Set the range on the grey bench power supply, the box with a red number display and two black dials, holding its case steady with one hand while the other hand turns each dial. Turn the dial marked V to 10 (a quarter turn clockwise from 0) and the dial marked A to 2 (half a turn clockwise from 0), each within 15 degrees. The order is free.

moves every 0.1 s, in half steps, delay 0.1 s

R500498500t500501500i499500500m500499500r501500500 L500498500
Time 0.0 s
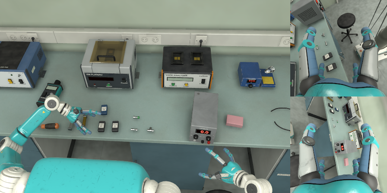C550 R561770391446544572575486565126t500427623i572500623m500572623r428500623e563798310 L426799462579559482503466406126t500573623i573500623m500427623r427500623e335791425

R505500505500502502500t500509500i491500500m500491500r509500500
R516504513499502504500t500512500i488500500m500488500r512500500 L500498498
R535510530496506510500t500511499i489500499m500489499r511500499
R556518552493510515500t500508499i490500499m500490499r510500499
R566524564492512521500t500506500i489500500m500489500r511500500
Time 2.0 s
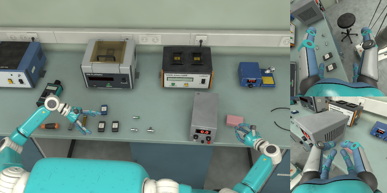C550 R607809457457531585578561517017t500484623i515500623m500515623r485500623e578796360 L426799462579559482504466406126t500573623i573500623m500427623r427500623e335791425

R510558575485526528500t500506498i492500496m500492496r508500496
R503560576487528530500t500513494i485500490m500485490r515500490
R495560576487530530500t500501500i499500500m500499500r501500500
R489558575486534532500t500496502i507500503m500506503r493500503
R485546562489530529500t500496503
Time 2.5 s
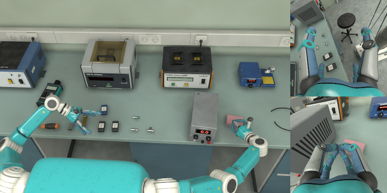C550 R609826479471532590558581490005t500490621i507500620m500508621r493500620e573795381 L426799462579559482504466406126t500573623i573500623m500427623r427500623e335791425

R484534544490524521500i505500502r495500502
R489518527494516513500
R492508513497508508500
R497502504499504504500
R500498500
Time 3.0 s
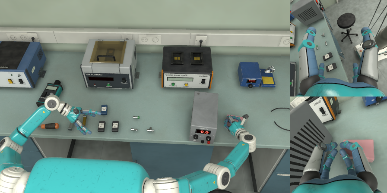C550 R606834488480534592542588476013t500487623i513500623m500513623r487500623e567796389 L426799462579559482503466406126t500573623i573500623m500427623r427500623e335791425

hold
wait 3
R500494498
R501492496
hold
hold
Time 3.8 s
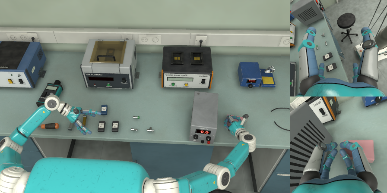C550 R606833488481534592541588476013t500487623i513500623m500513623r487500623e567797388 L426799462579559482503466406126t500573623i573500623m500427623r427500623e335791425

hold
R488502500500498500500
R477506504
R471508505500496500500
R466508507
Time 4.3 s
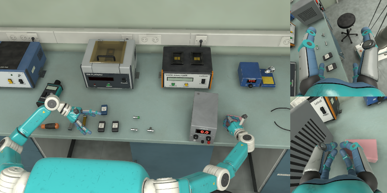C550 R604834488480534592542588477013t500487623i513500623m500513623r487500623e567798387 L426799462579559482503466406126t500573623i573500623m500427623r427500623e335791425

R469508505500496500500
R473506504500496500500
R468502507
R460502507e482526489
R460498507
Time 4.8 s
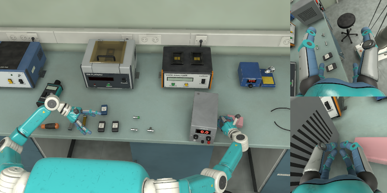C550 R595836491477534591542588478013t500487623i513500623m500513623r487500623e564802386 L426799462579559482503466406126t500573623i573500623m500427623r427500623e335791425

R458498511
R448496518r494500502
R441496523r490500503
R439496524r487500504
R439498524r486500505
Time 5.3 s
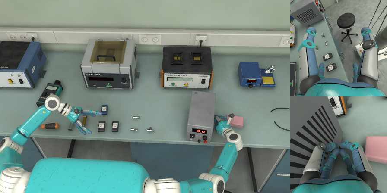C550 R588837492476534591543587478013t500487623i513500623m500513623r495500620e562807383 L426799462579559482504466406126t500573623i573500623m500427623r427500623e335791425

R441496523r484500505
R441496523r484500504
R441498523r484500504
R439498522r483500504
R439498522r482500505
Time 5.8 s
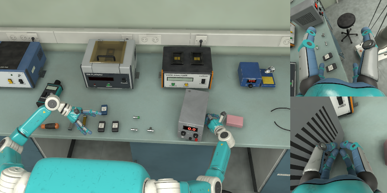C550 R578836495476534591543588479013t500487623i513500623m500513623r492500621e559809382 L427799462579559482504466406126t500573623i573500623m500427623r427500623e335791425

R439498524r481500505
R439498522r481500505
R439498522r480500505
R439498522r479500505
R437498522
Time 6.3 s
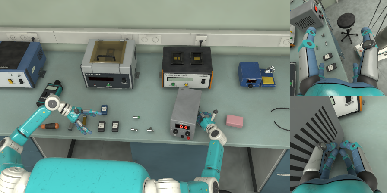C550 R568836499476534591543588478013t500487623i513500623m500513623r491500622e557811382 L427799462579559482504466406126t500573623i573500623m500427623r427500623e335791425

R442498519r478500505
R451496516e476512508
R459496513r478500505e478512509
Rr477500505e487508506
R480496509
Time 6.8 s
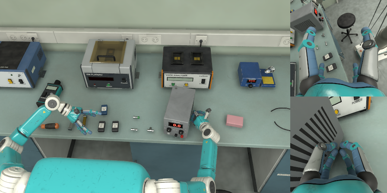C550 R561836501477534591543588478013t500487623i513500623m500513623r489500622e553813383 L427799462579559482504466406126t500573623i573500623m500427623r427500623e335791424

R495496505r477500505
R514492500
R529488497r482500504
R534486493r490500502
R532486493r509500499
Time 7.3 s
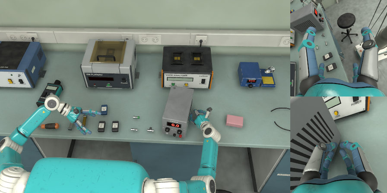C550 R563835502477534591542588478013t500487623i513500623m500513623r470500627e555812384 L426799462579559482503466406126t500573623i573500623m500427623r427500623e335791425

R519490495r517500496
Rr517500496
hold
hold
R500500498
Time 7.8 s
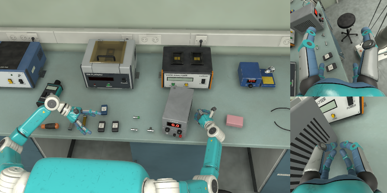C550 R567834501477534591542588478013t500487623i513500623m500513623r484500624e556811384 L426799462579559482503466406126t500573623i573500623m500427623r427500623e335791425

Re493494503 Le501496496
Rr501500500e491488505 Le501492494
Re489480506 L500500498e501488492
Re487476508 Le502484490
Re484470511 L500498500e502480490
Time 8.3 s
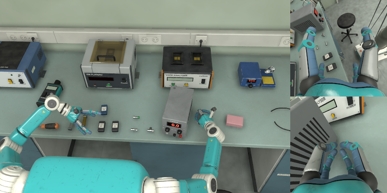C550 R567834501477534591542588478013t500487623i513500623m500513623r486500623e555808385 L426799462579559482503466406126t500573623i573500623m500427623r427500623e335790424

Re484466513 Le502480488
Re484464513 Le502478488
Re483464515 Le502478488
Re485462516 Le502478488
Re487464516 L500496500e504480490
